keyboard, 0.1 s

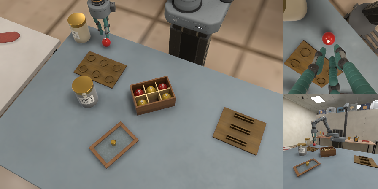R -234 1031 988, 0 100 -1, 50 0 86, 25. Base. Camera 1142, -4 86 51, 100 5 0

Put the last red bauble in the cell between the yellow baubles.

> a3 f5 w3
